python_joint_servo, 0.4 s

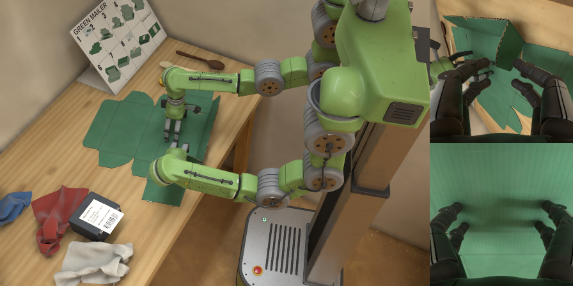R joints -9 -3 61 35 35 -110 -46, 544 -126 836, 4 0 -100, 0 100 0, 116, tips 19 -65 146, 18 67 146, -18 64 147, -18 -64 147. L joints 5 -8 38 76 92 -129 -35, 480 59 908, 3 -70 -71, -2 71 -70, 33, tips 18 24 147, 18 -25 147, -18 -25 147, -18 25 147. Torso joints 750. Base. Camera 232 901 2113, 10 -61 -79, -98 -19 2
right.servo_j([-0.155, -0.048, 1.059, 0.603, 0.611, -1.915, -0.795])
right.gripper.move(0.116)
right.move_thumb(0.019, -0.065, 0.146)
right.move_index(0.018, 0.067, 0.146)
right.move_middle(-0.018, 0.064, 0.147)
right.move_ring(-0.018, -0.064, 0.147)
left.servo_j([0.092, -0.144, 0.660, 1.323, 1.604, -2.247, -0.618])
left.gripper.move(0.033)
left.move_thumb(0.018, 0.024, 0.147)
left.move_index(0.018, -0.025, 0.147)
left.move_middle(-0.018, -0.025, 0.147)
left.move_ring(-0.018, 0.025, 0.147)
torso.move(0.750)
base.move(0.000, 0.000, 0.000)

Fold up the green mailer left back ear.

right.servo_j([-0.155, -0.050, 1.028, 0.606, 0.593, -1.877, -0.821])
right.gripper.move(0.101)
right.move_thumb(0.019, -0.063, 0.147)
right.move_index(0.018, 0.064, 0.147)
right.move_ring(-0.018, -0.063, 0.147)
left.servo_j([0.137, 0.012, 0.495, 1.265, 1.197, -1.756, -0.700])
left.gripper.move(0.034)
left.move_thumb(0.018, 0.025, 0.147)
torso.move(0.749)
